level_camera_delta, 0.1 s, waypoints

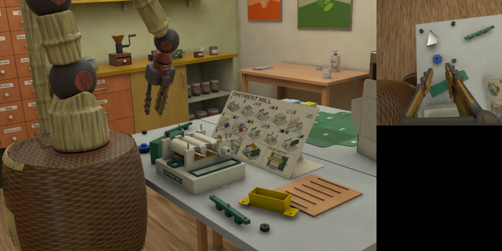R -147 351 1470, -26 89 38, 86 3 51, 33. Base. Camera 1254, -2 28 96, 100 6 0

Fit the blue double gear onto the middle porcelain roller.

R471528532485502490500 B501500500
